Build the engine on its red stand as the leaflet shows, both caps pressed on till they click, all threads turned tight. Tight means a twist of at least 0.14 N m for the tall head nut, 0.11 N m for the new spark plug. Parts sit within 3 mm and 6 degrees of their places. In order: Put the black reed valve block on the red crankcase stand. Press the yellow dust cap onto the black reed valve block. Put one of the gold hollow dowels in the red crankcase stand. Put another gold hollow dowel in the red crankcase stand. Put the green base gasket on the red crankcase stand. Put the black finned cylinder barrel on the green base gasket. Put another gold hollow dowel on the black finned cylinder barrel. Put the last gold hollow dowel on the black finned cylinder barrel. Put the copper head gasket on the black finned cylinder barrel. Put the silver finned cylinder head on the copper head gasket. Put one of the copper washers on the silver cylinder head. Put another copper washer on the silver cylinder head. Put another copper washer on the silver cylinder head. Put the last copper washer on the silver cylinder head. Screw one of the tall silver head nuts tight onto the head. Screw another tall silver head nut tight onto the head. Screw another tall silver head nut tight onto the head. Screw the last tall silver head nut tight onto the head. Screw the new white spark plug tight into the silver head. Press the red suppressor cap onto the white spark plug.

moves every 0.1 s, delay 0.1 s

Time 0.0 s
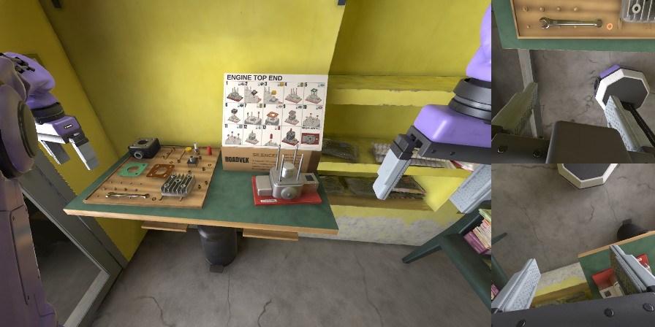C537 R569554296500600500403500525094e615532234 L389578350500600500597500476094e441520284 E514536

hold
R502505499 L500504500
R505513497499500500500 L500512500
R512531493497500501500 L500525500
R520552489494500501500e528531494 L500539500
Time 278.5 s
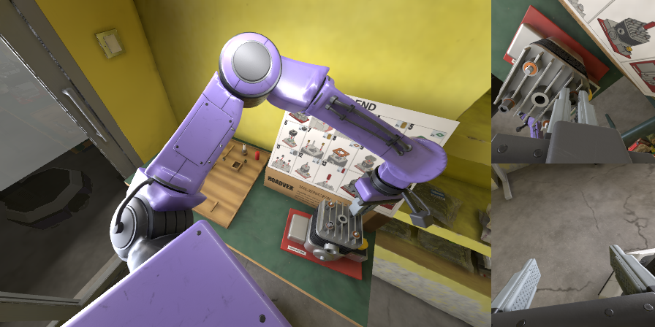C550 R523754148439557445432500574094e578642176 L581620303500600500600500510012e505535323 E548550

L499500500500526500500e499509509
L499500499500545500500
L499500499500561500500e498523519
L499500499500571500500
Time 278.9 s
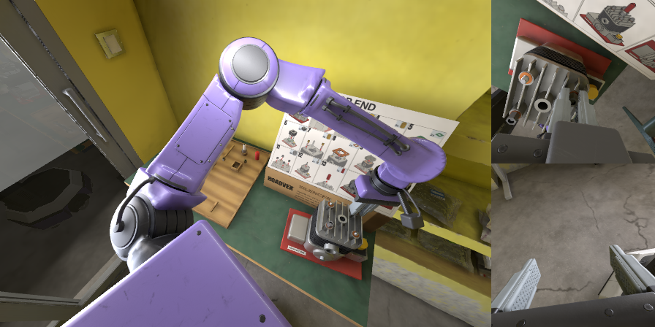C550 R523755148439557445432500574094e578642176 L581620303500600500598500479012e505538325 E548550

L499500499500576500500e498529520
L499500500500577500500
L499500500500578500500e499530517
L499500500500578500500
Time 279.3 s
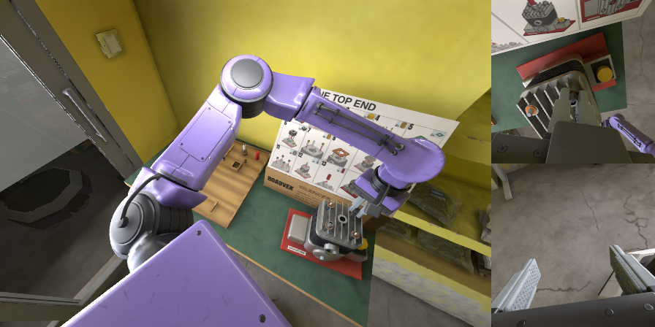C550 R523755148439557445432500574094e578642176 L581620303500600500550500414012e504546331 E548550

L499500500500579500500e500530513
L499500500500578500500e500529511
L499500500500578500500e501531510
L499500500500578500500
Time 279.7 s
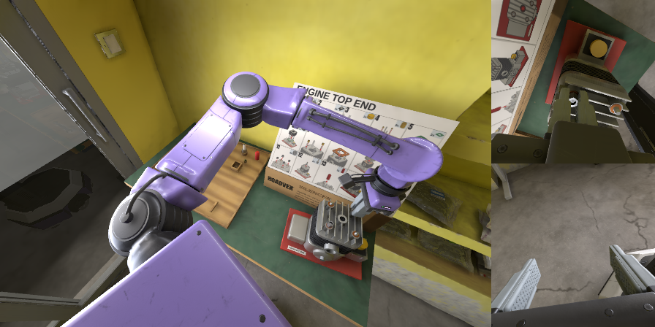C550 R523754148439557445432500574094e578642176 L581620303500600500466500406012e504555335 E548550

L499500500500578500500e501529507
L499500500500578500500
L499500500500578500500e502529504
L499500500500578500500
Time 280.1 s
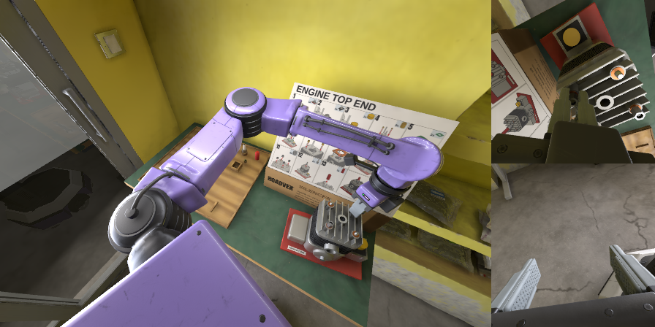C550 R523755148439557445432500574094e578642176 L581620303500600500406500465012e504564338 E548550

L499500500500578500500e502530502
L499500500500578500500
L499500500500578500500e503530499
L499500500500578500500
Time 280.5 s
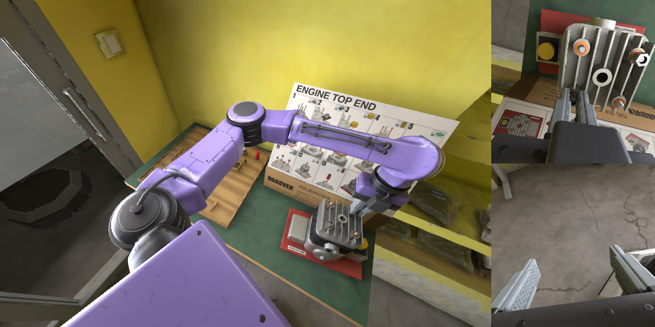C550 R523754148439557445432500574094e579642176 L581620303500600500413500548012e505572338 E548550

L499500500500576500500e503528497
L499500500500566500500
L499500500500553500500
L499500500500534500500
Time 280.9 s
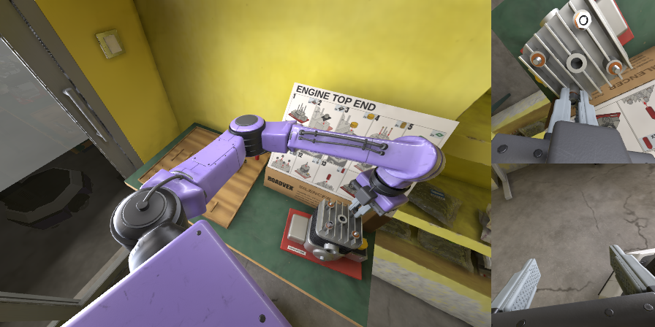C550 R523755148439557445432500574094e578642176 L581621303500600500473500596012e506581338 E548550

hold
hold
hold
hold
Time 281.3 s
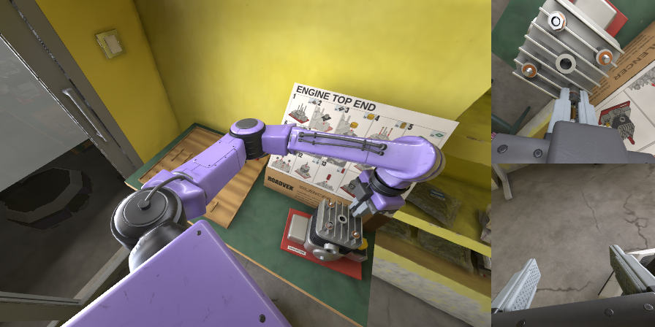C550 R523755148439557445432500574094e578642176 L581621303500600500494500600012e506584337 E548550

hold
L499500500500500500500
L499500500500499500511
hold
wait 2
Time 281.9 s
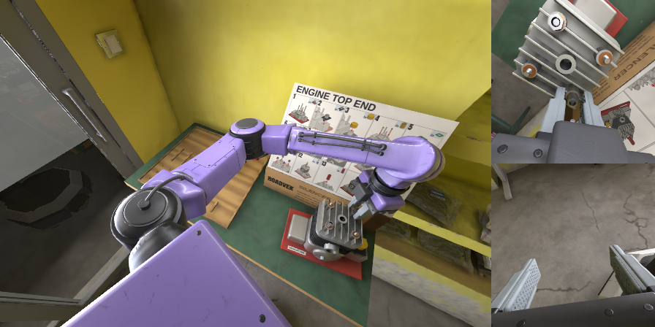C550 R523755148439557445432500574094e578642176 L581621303500600500493500600023e506583337 E548550

hold
hold
L499487501e501495500
L495477503500499500500
L484477509500496500500
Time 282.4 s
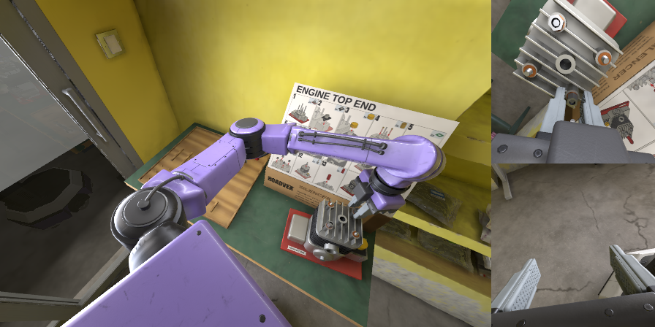C550 R523755148439557445432500574094e578642176 L581619303500600500493500600023e506583337 E548550

L471486517500492500500
L453495527500488500500e452495525
L439498536499484500500e436497528
L428500541499481500500e423499526
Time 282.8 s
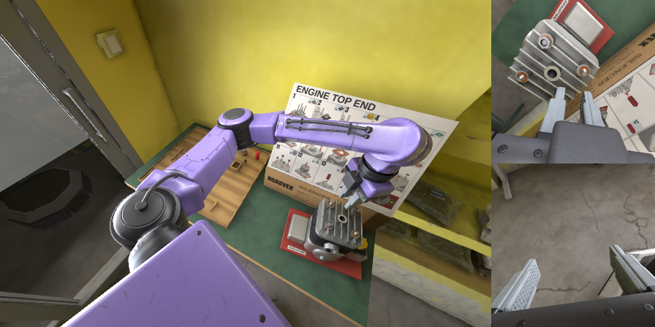C550 R523755149439557445432500574094e578642176 L571614309501600500485500599023e499579342 E548550

L423500544500480501500e415497521
L421500544500480501500e410497513
L420500544500480501500e409496503
L420500544500479501500e408496494
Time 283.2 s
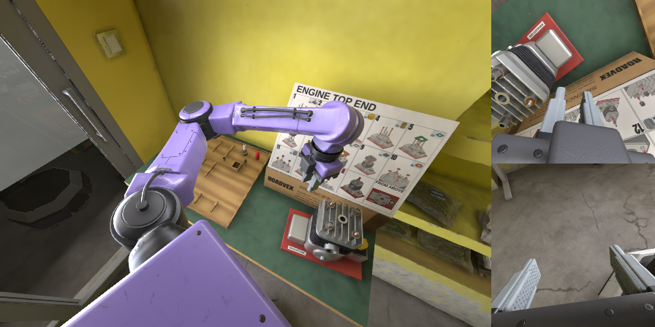C550 R523755148439557445432500574094e578642176 L547614323501600500464500593023e473579349 E548550

L420501545500479501500
L421501545500479501500
L423503545500479502500
L432510547500480502500
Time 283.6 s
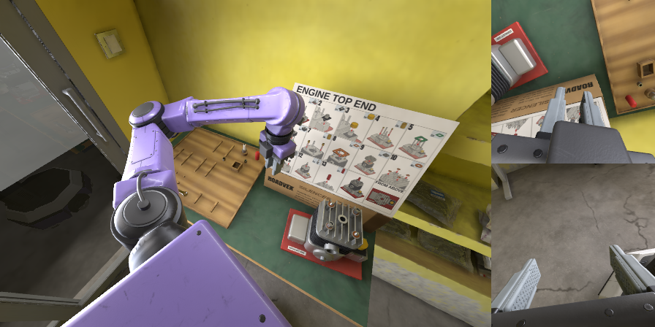C550 R523755148439557445432500574094e578642176 L522614338502600500443501582023e443577346 E548550

L444520551500481501500
L462534556499483501500
L477545560500484501500
L489555563500485501500
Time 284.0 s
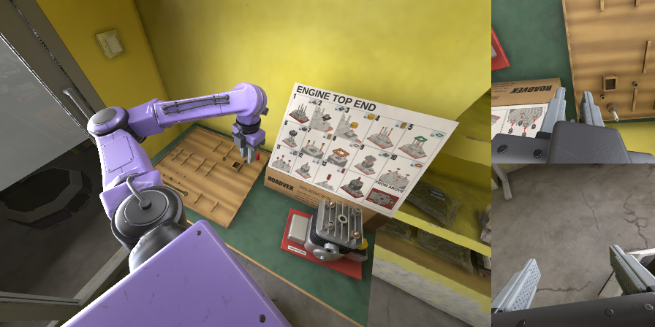C550 R523755149439557445432500574094e579642176 L506621354501600500428501569023e424575337 E548550

L495560565501485500500
L498562565501485500500
L499560562501486500500
L499553554501488500500e524518512
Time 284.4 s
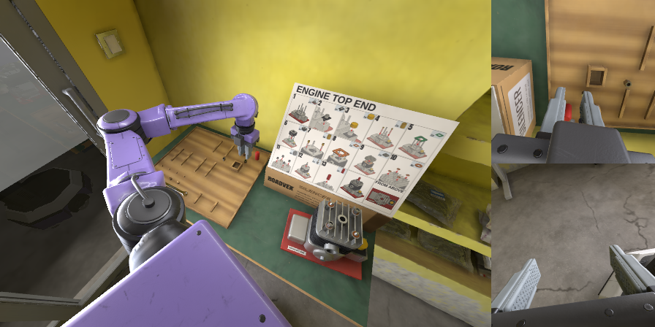C550 R523755148439557445432500574094e578642176 L504640374500600499417501556023e427578338 E548550

L499545544502490500500e520515510
L500539530e516514507
L500534517502496500500
L501524507
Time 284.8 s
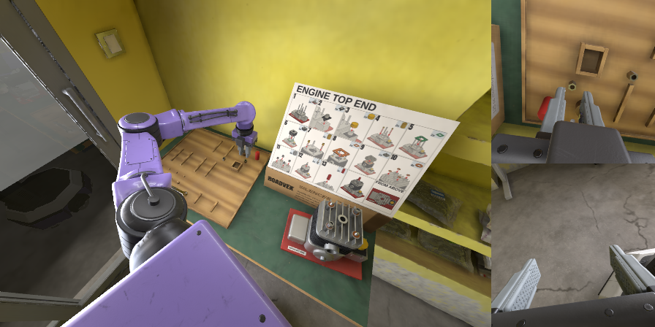C550 R523754148439557445432500574094e578642176 L503654388500600499412500547023e434582342 E548550

hold
L501505501
hold
hold
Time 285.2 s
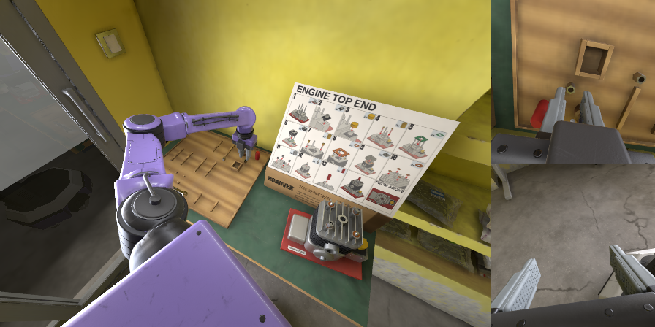C550 R523754148439557445432500574094e579642176 L503659389500600500411500546023e436584343 E548550

hold
hold
hold
L501500500
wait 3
L501508499500495499500
L502516499499491499500
L502522499
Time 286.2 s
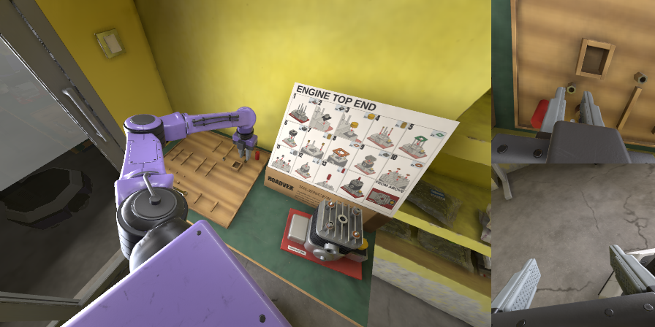C550 R523755148439557445432500574094e579642176 L504659389500600500411500545023e436584343 E548550

L501520500
L501513500500498500500
hold
hold
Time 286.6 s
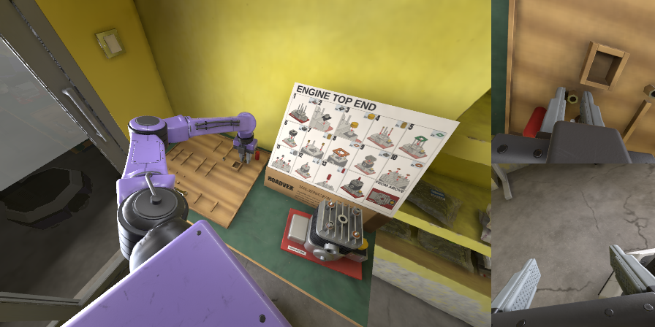C550 R523754148439557445432500574094e579642176 L504665389501600499408501539023e438586343 E548550

hold
L500501500500500500477
hold
hold
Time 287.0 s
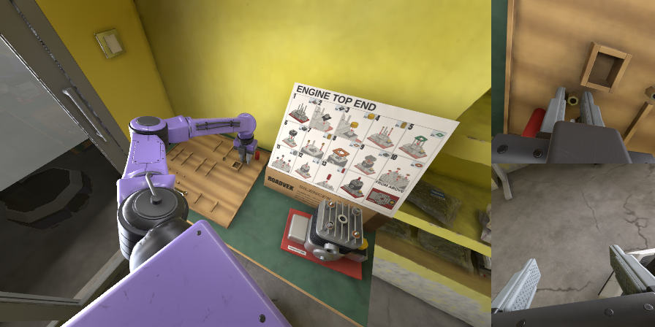C550 R523755148439557445432500574094e579642176 L504666389501600500408501538021e438586343 E548550

hold
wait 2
L500489500
L500477499
L500459497500498500500
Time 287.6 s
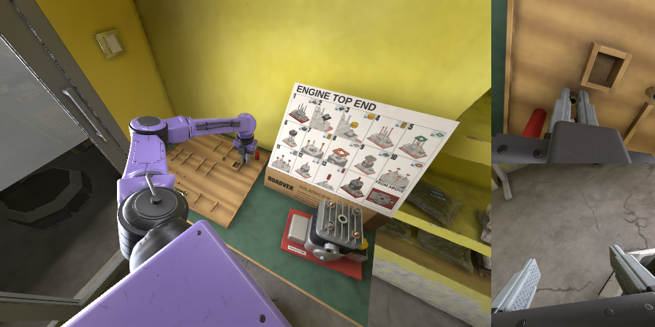C550 R523755148439557445432500574094e579642176 L504666389500600499408501538012e438586343 E548550

L500447491500494500500
L500449478500485500500
L500459463500474500500
L499469446499462500500
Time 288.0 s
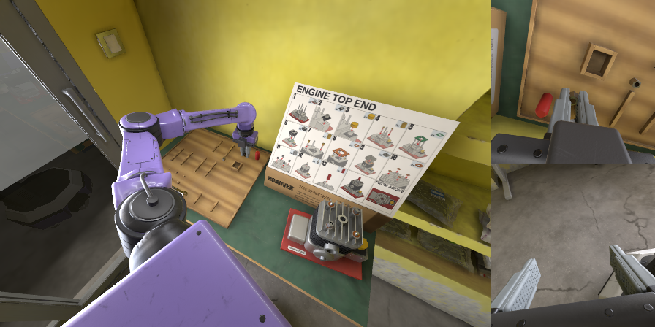C550 R523754148439557445432500574094e579642176 L504651386501600500406501533012e434582342 E548550

L500473433499452500500
L501474424499445500500
L505474421499442500500
L514475423498441500500
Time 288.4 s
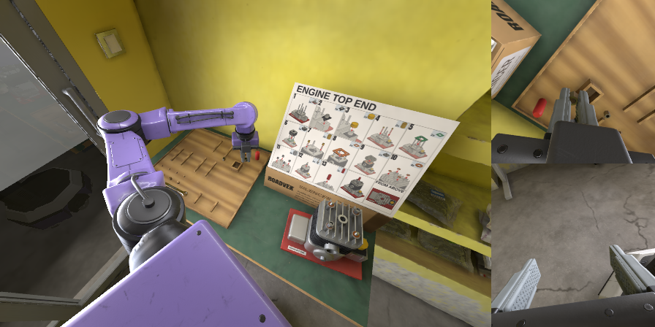C550 R523754148439557445432500574094e579642176 L504642368501600501401502487012e426578337 E548550

L525475428498441500500
Re500500501 L539475435498441500500e532506520
L550474441499441500500
L558475444499440500500
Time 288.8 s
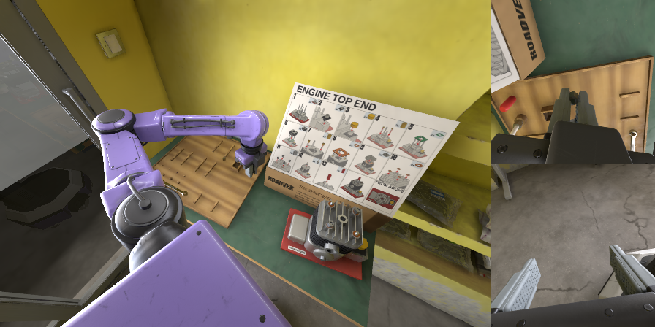C550 R523755148439557445432500574094e579642176 L511633345501600501429502429012e427577338 E548550

L562475445499440500500
L563474446499440500500
L563474446499441500500e585482516
L562474446500441500500e584475508
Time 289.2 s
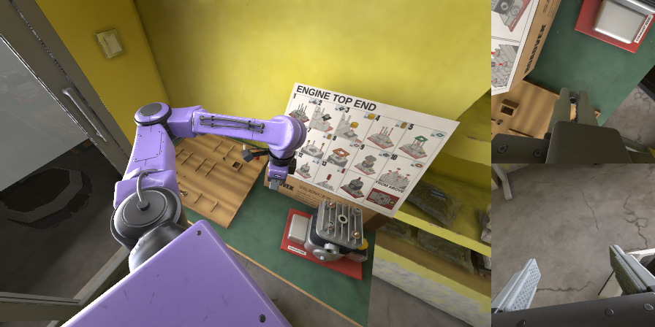C550 R523755148439557445432500574094e579642176 L530625327500600501488501401012e449578348 E548550

L562474446500441499500e584469498
L563474447500440499500e581463489
L563474447500440499500e578458479
L562474448500442499500e573457471
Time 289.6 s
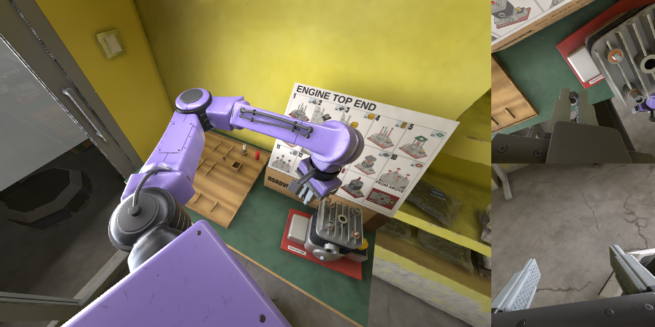C550 R523755148439557445432500574094e579642176 L550617310499600501550502414012e476569349 E548550

L559475450500444499500e565458465
L551479457500452499500e553465465
L540485465500461498500e540474469
L526499478499475498500
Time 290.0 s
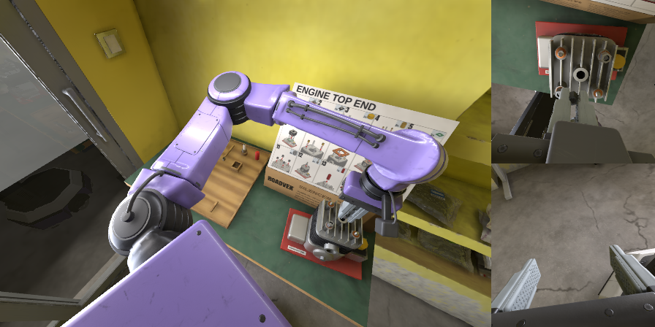C550 R523755148439557445432500574094e578642177 L568609294498600501591502459012e499555339 E548550

L515511488499485498500
L507514496499493499500
L503510499
hold
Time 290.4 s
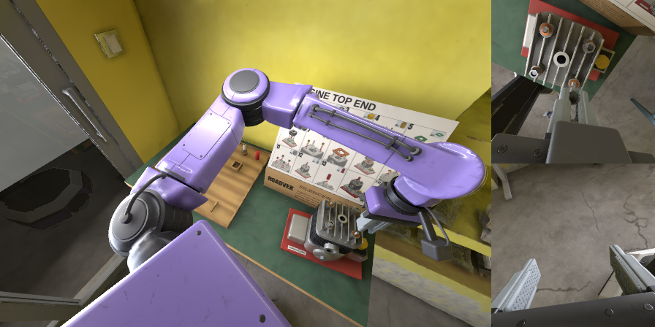C550 R523755148439557445432500574094e579642176 L575610288499600501598501480012e506553334 E548550

hold
hold
hold
L500507500
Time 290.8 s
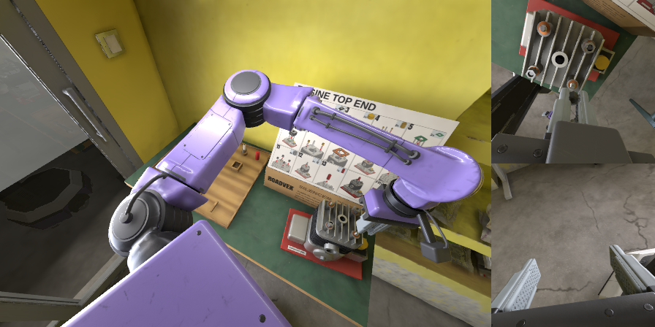C550 R523755149439557445432500574094e579642177 L576611288499600501598501481012e506553334 E548550

L499515500
L499519499e501512504
L499518500
L500513500
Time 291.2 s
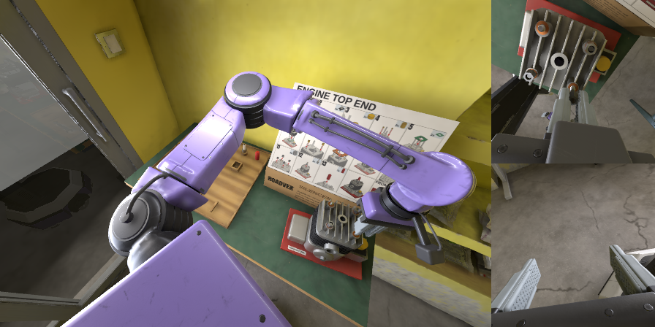C550 R523755148439557445432500574094e579642176 L575615288499600501598501481012e506554334 E548550

L500510500
hold
hold
L500501500
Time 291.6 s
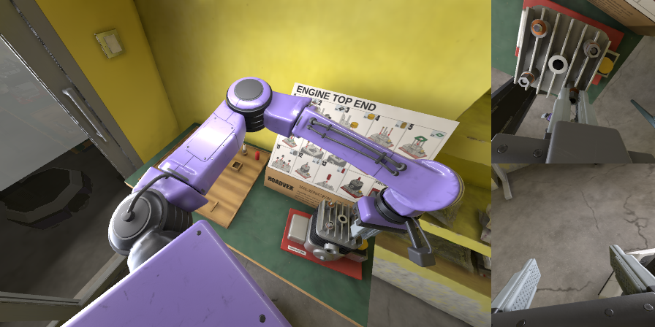C550 R523755148439557445432500574094e579642177 L575619288499600500598501481012e507557335 E548550

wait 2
L500501500500513499500
L500500500499527499500e500513504
L500500500499547499500
L500500500499562499500e500528507
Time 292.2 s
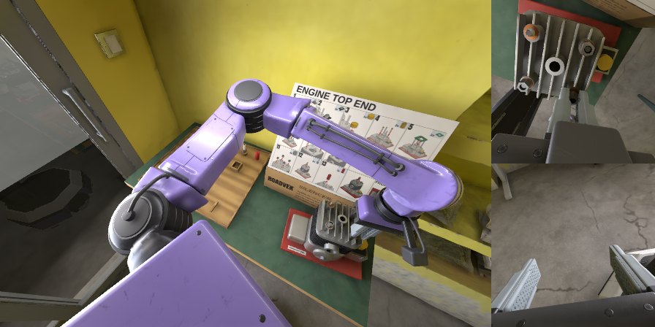C550 R523755148439557445432500574094e578642177 L575619288500600500594501465012e506558335 E548550

L499500500500572499500e501531506
L499500500500576500500e503534504
L499500501500578500500
L499500501500578500500e502533502
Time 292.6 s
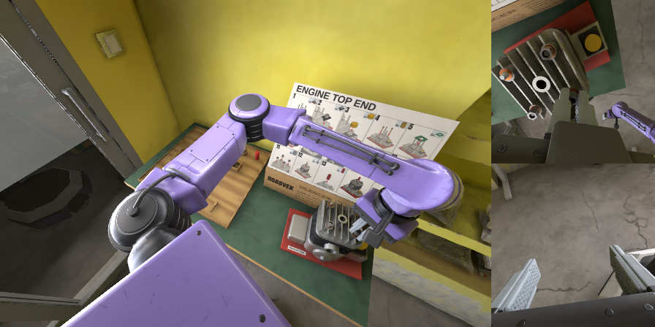C550 R523754148439557445432500574094e578642176 L575619288500600500542500409012e507567337 E548550

L500500501500578500500
L500500501500578500500e503533498
L500500501500578500500e504533496
L500500501500579500500
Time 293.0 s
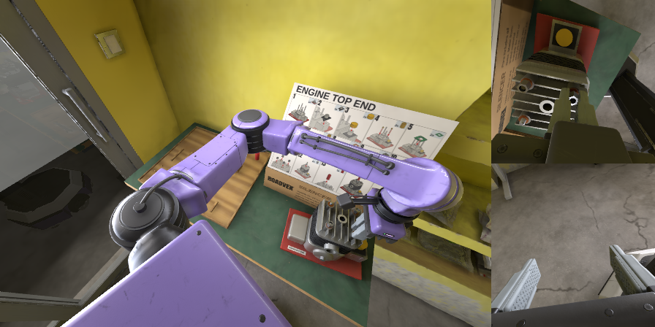C550 R523755148439557445432500574094e578642177 L575619288500600500458500409012e508577337 E548550

L500500501500578500500e504533493
L500500501500578500500
L500500501500578500500e502519495
L500500501500579499500e501510497
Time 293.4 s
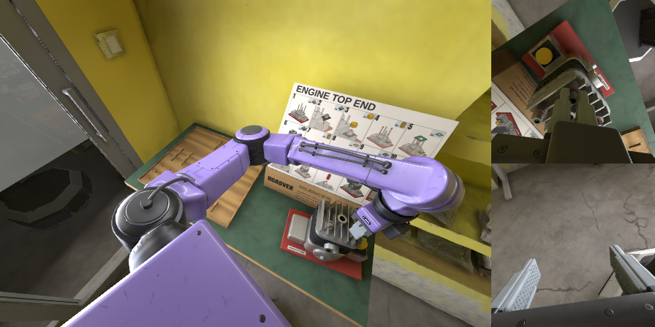C550 R523755149439557445432500574094e578642177 L575619288500600500404500473012e509587335 E548550

L500500501500579499500e500501500
L500500501500579500500e500500500
L500501501500578500500e500500500
L500501501500578500500e501501499
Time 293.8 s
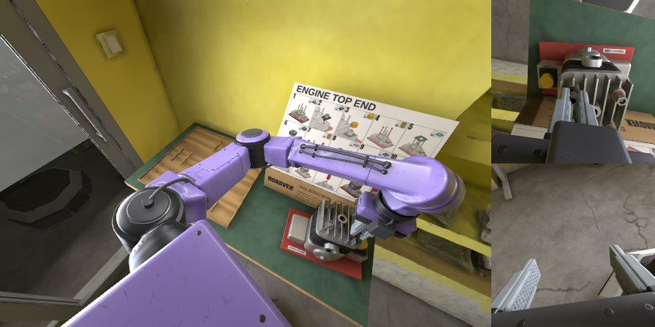C550 R523755149439557445432500574094e578642177 L575619288500600500418500557012e510589334 E548550

L500501500500578499500e501501499
L500501500500578499500e500501500
L500501500500579499500e500500500
L500501500500577500500e500500500
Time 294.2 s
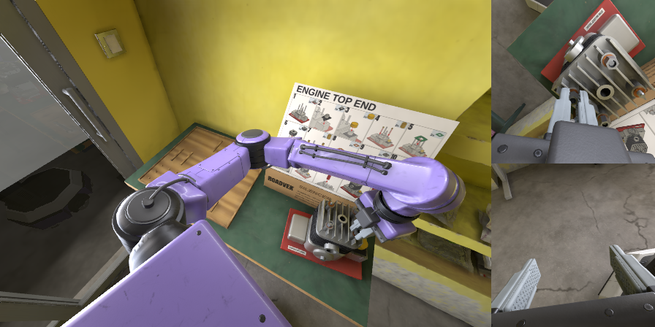C550 R523755149439557445432500574094e579642177 L576619288500600500490500600012e510589334 E548550

L500500500500567500500
L500500500500553500500e500499500
L500500500500533500500
L500500501500517500510
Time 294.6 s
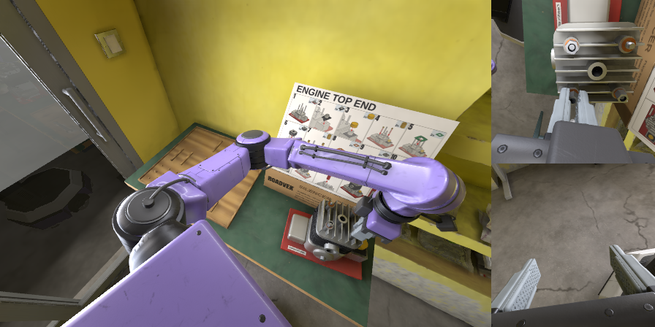C550 R523755148439557445432500574094e579642176 L576619288500600500558500581012e510590334 E548550

L500500501500506500509
hold
L500500500
L500500499500498500500
L500500499500488500500
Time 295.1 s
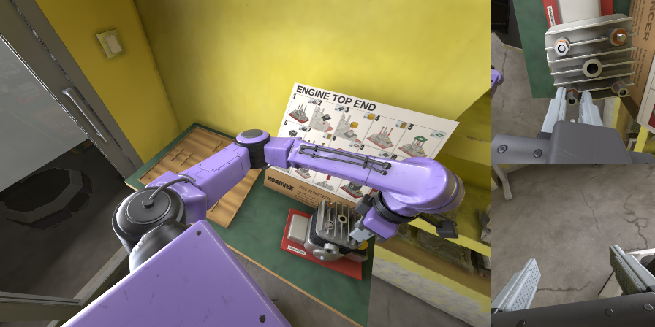C550 R523755148439557445432500574094e578642176 L576619288500600500566500575021e510589334 E548550

L500500500500474500500
L500500501500455500500
L500500501500439500500e496473507
L500500500500428500500e496472506
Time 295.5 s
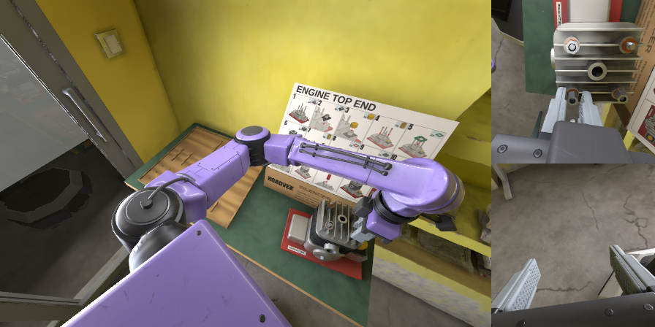C550 R523755148439557445432500574094e578642177 L576619288500600500547500588021e509586335 E548550

L500500500500423500500
L500499501500422500500e495469504
L499499501500422500500
L499499500500422500500e496471501
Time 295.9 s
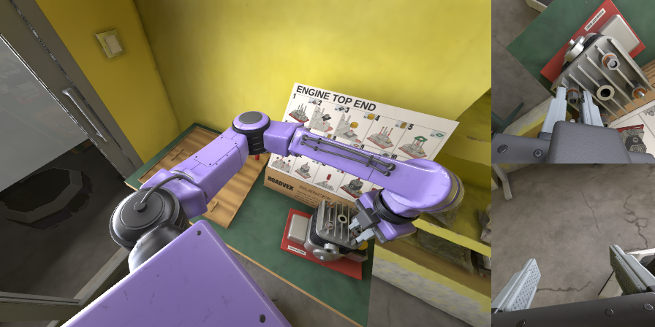C550 R523755148439557445432500574094e578642176 L576619288500600500468500595021e508576337 E548550

L499499500500422500500
L499500500500421500500e497472498
L500500500500421500500
L500500500500421500500e497470495
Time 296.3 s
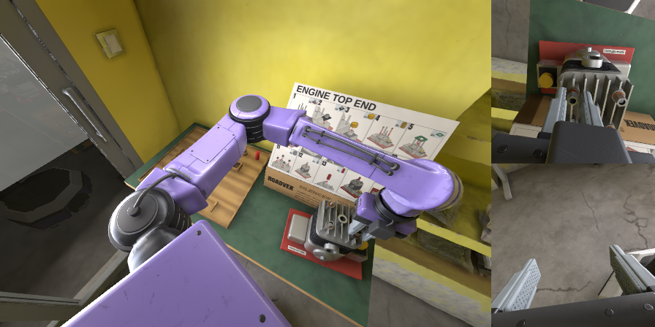C550 R523754148439557445432500574094e579642176 L575619288500600500407500536021e507566337 E548550

L500499500500422500500
L500499500500422500500e497469492
L500499500500422500500
L500500500500421500500e497470489
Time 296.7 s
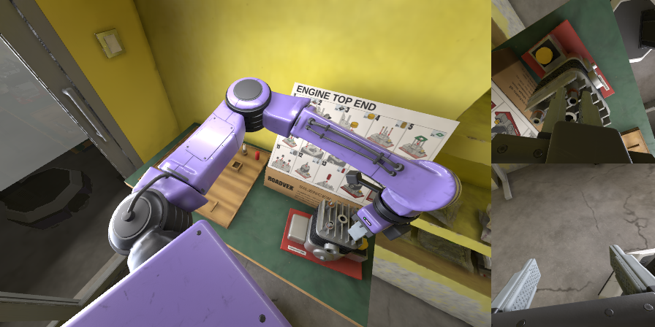C550 R523754148439557445432500574094e579642176 L575619288500600500412500452021e506556335 E548550

L500500500500421500500
L500500500500421500500e497470486
L500499500500422500500
L500499500500422500500e497470482
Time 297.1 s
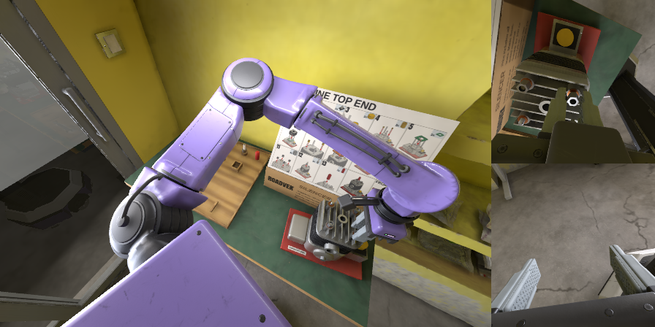C550 R523754148439557445432500574094e579642176 L575619288500600500481500402021e505546330 E548550

L500499500500422499500
L500500500500422499500e498471477
L500500501500424500500
L500500501500433500500e499476478
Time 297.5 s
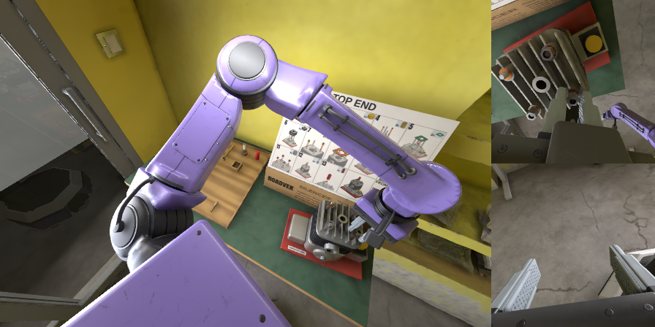C550 R523754148439557445432500574094e579642176 L575619288500600500563500422021e505536323 E548550

L500499501500447500500
L500499500500467500500
L500499500500483500500
L500500500
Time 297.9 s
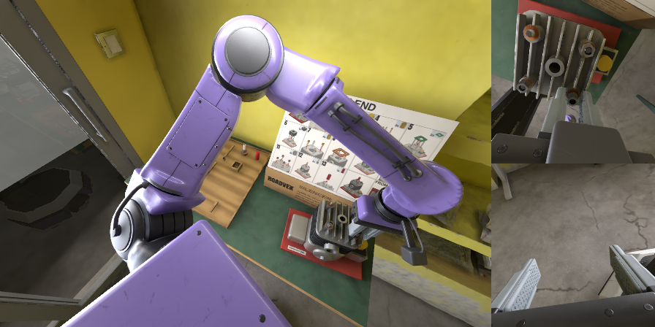C550 R523755148439557445432500574094e578642177 L575619288500600500597500476021e505529317 E548550

hold
hold
hold
L500500500500501499479
hold
